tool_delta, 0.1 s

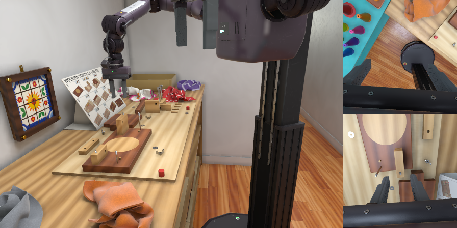R -236 249 1013, 0 100 1, -99 0 15, 40. L 42 18 471, 0 100 0, -34 0 94, 110. Base. Camera 1279, -1 32 95, 100 4 0

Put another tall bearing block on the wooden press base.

R503499499500500500500 L501496501500500500500 B493483480
